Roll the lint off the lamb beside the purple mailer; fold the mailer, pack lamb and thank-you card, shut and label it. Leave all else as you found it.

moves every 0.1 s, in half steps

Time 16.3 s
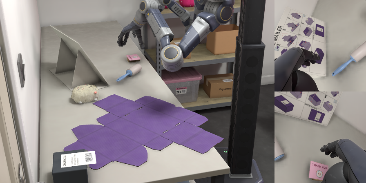C525 R509655780500600500400500506096t515488623i521606624m504606625r487607622l472604602e583653815 L492647705500600500580500439096t515512623i521394624m504394625r487393622l472396602e535638628

B509464494
B508469495
B507474495
B506480496
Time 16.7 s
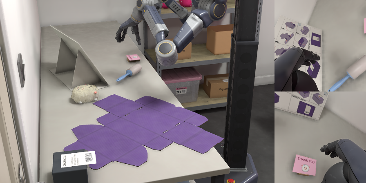C525 R507655796500600500400500507096t515488623i521606624m504606625r487607622l472604602e582653830 L489647722500600500579500438096t515512623i521394624m504394625r487393622l472396602e531638643

B504485498
B502491499
B501496499
hold
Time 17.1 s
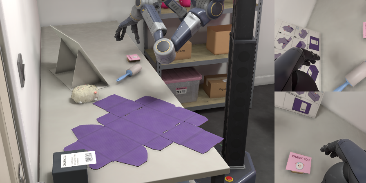C525 R506655801500600500400500508096t515488623i521606624m504606625r487607622l472604602e581653834 L488647727500600500578500438096t515512623i521394624m504394625r487393622l472396602e530638648

hold
hold
hold
hold
